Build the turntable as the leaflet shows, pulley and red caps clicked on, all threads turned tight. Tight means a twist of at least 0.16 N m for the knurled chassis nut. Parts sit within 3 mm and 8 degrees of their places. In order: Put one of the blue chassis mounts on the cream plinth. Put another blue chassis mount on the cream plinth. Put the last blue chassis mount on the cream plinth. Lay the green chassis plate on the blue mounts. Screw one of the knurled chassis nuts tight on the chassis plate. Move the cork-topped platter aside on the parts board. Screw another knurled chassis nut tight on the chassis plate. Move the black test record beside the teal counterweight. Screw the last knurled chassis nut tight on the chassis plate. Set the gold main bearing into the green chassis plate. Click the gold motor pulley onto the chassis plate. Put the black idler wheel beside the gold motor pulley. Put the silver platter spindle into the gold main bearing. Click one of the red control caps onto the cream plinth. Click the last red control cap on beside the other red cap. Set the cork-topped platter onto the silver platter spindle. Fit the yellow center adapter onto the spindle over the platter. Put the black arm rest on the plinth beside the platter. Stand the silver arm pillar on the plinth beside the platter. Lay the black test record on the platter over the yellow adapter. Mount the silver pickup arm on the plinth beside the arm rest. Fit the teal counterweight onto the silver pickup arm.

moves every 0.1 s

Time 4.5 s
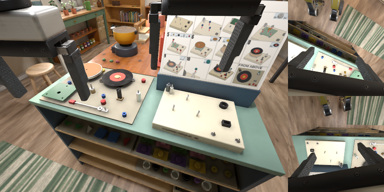C542 R520528302500600500400500506110e588486280 L460537294500600500400500506110e392494273 E504541

hold
B500500502
B500500506
B500500513
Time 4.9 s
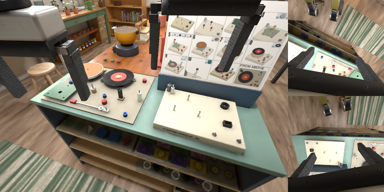C542 R520528302500600500400500506110e588486279 L460537294500600500400500506110e392494274 E504541

B500500520
B500500526
B500500532
B500500538
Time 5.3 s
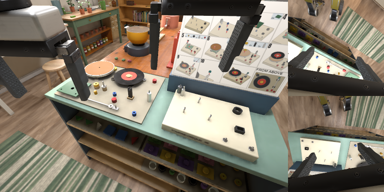C542 R520528302500600500400500506110e589486278 L460537295500600500400500506110e393494275 E504541

R499500500 L499500500 B500500544
B500500549
B500500555
B500500560
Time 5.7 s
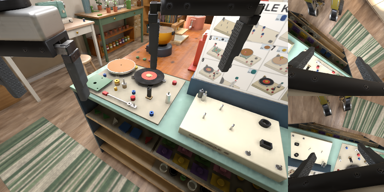C542 R520528302500600500400500506110e589485278 L460537295500600500400500506110e393494276 E504541

B500500564
B500500567
L500500499 B500500571
B500500574
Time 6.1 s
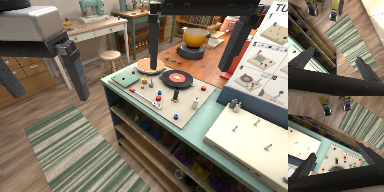C542 R520528302500600500400500506110e589485277 L460537294500600500400500506110e393494276 E504541

B500500577
B500500580
B500500582
R499500500 B500500582
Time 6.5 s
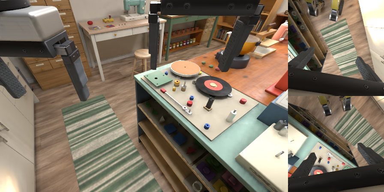C542 R520528302500600500400500506110e589485277 L460537294500600500400500506110e394494276 E504541

B500500583
B500500583
B500500583
B500500582
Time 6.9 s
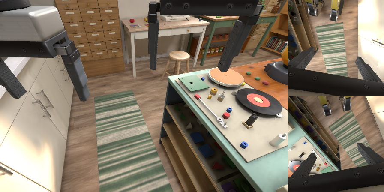C542 R520528302500600500400500506110e589485277 L460537294500600500400500506110e394494276 E504541

B500500581
B500500579
B500500577
B500500574
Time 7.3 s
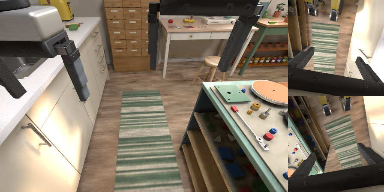C542 R520528302500600500400500506110e589485277 L460537294500600500400500506110e393494276 E504541

B500500570
B500500566
R501500500 B500500563
B500500559
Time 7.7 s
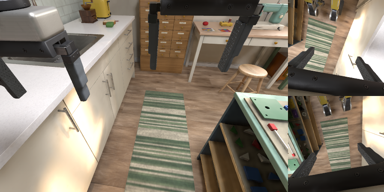C542 R520528302500600500400500506110e589485278 L460537294500600500400500506110e393494275 E504541

B500500553
B500500548
B500500542
B500500537
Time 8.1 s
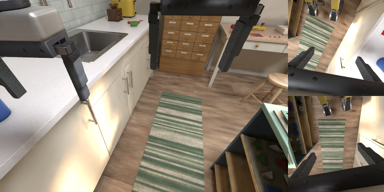C542 R520528302500600500400500506110e588486278 L460537294500600500400500506110e393494274 E504541

B500500531
B500500524
L501500501 B500500518
R501500500 B500500512
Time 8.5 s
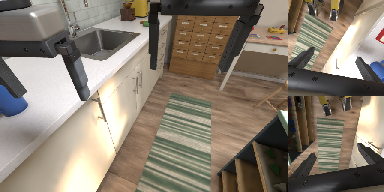C542 R520528302500600500400500506110e588486279 L460537295500600500400500506110e392494274 E504541

hold
B503500497
B509500487
B517500476
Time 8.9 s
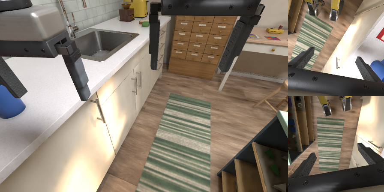C541 R520527302500600500400500506110e587486280 L460537295500600500400500506110e392494272 E504541

R501501501 B524499465
B531499456
L501500501 B537498447
R501500501 L501500501 B542498439
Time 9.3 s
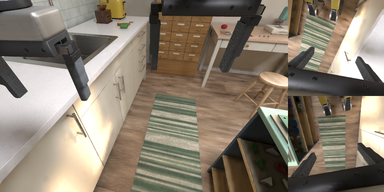C541 R521528302500600500400500506110e586486279 L460537295500600500400500506110e391494268 E504541

B546497433
B550497429
B552496425
B553496423
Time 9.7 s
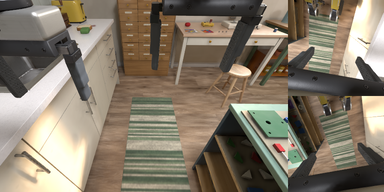C542 R521528302500600500400500506110e586486279 L460537295500600500400500506110e391494267 E504541

L501500500 B554496423
B553496424
B551496426
B548497431
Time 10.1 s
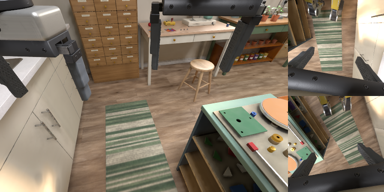C542 R521528302500600500400500506110e586486279 L460537295500600500400500506110e391494268 E504541

B543498437
B538498444
B533498451
B527499461
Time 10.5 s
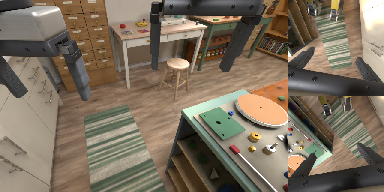C542 R521528302500600500400500506110e587486279 L460537295500600500400500506110e391494270 E504541

B520500471
B513500481
R499499499 L499500499
L499500499 B501500498
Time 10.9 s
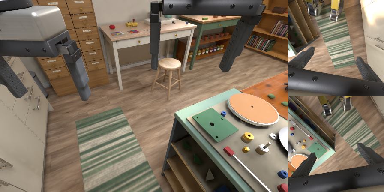C542 R521528302500600500400500506110e588486279 L460537295500600500400500506110e392494273 E504541

B501500499
R499500500 B502500497
B503500496
B505500494
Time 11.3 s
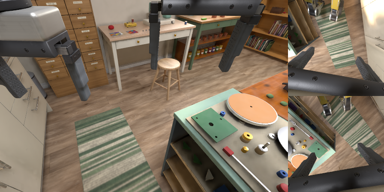C542 R520527302500600500400500506110e588486280 L460537295500600500400500506110e392494273 E504541

B506500493
B506500492
B506500491
B507500489
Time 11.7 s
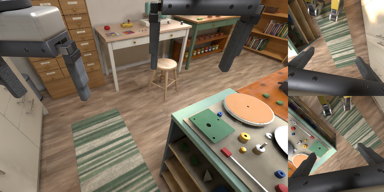C542 R520527302500600500400500506110e587486280 L460537295500600500400500506110e392494272 E504541

B508500488
B509500488
B509500488
B509500487
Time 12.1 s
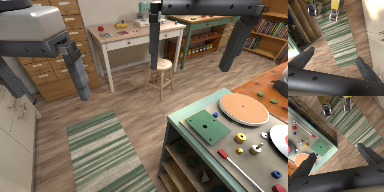C542 R520527302500600500400500506110e587486280 L460537295500600500400500506110e392494272 E504541

B509500486
B510500485
B511500485
B511500485
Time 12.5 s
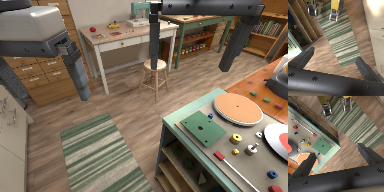C542 R520527302500600500400500506110e587486279 L460537295500600500400500506110e392494272 E504541

B510499485
B510499484
B511500485
B511500485
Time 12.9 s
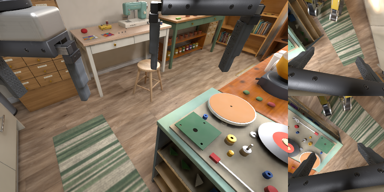C542 R520527302500600500400500506110e587486279 L460537295500600500400500506110e392494272 E504541

B510500485
B509500486
B509500487
B509500487
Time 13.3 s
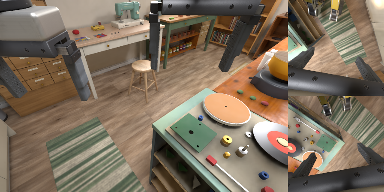C542 R520527302500600500400500506110e587486280 L460537295500600500400500506110e392494272 E504541

B509500488
B508500489
B507500490
B506500491
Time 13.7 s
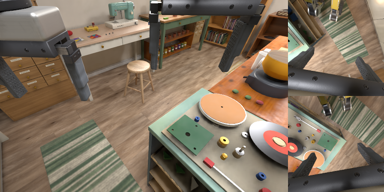C542 R520527302500600500400500506110e587486280 L460537295500600500400500506110e392494273 E504541

B506500492
B505500493
B504500494
B503500495
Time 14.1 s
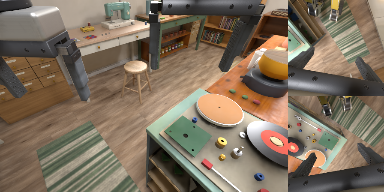C542 R520527302500600500400500506110e588486280 L460537295500600500400500506110e392494273 E504541

hold
B501500499
hold
hold
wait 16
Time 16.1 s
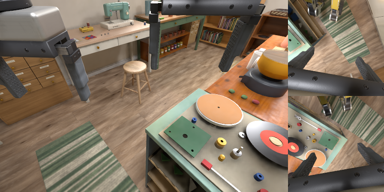C542 R520527302500600500400500506110e588486280 L460537295500600500400500506110e392494273 E504541

B500500494
B500500480
B500500464
R501500500 B500500450
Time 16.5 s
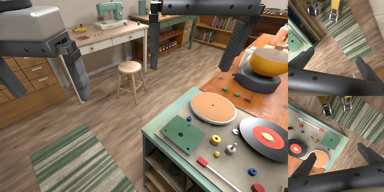C542 R520527302500600500400500506110e588486280 L460537295500600500400500506110e392494273 E504541

R501500500 L501500500 B500500440
B500500434
R501500500 B500500432
B500500434
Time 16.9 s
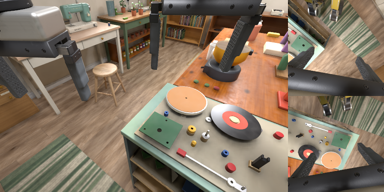C542 R521527302500600500400500506110e588486280 L460537295500600500400500506110e392494273 E504541

B500500441
L500500500 B500500451
B500500464
R499500500 B500500480
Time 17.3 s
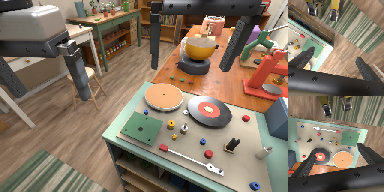C542 R521527302500600500400500506110e588486280 L460537295500600500400500506110e392494273 E504541

L499500500
hold
R499500500
hold
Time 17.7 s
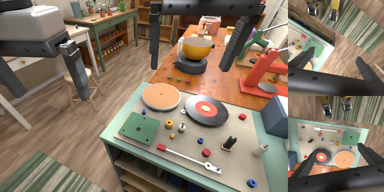C542 R520527302500600500400500506110e588486280 L460537295500600500400500506110e392494273 E504541

hold
R500502500 L500502500
R500508500e500508500 L500508500e500508500
R500516500e500517500 L500516500e500517500
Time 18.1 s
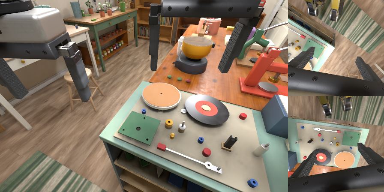C541 R520528302500600500400500506110e588485280 L460538295500600500400500506110e392493273 E504541

R500521500e500521500 L500521500e500521500
R500519500e500520500 L500519500e500520500
R500514500e500515499 L500514500e500515500
hold
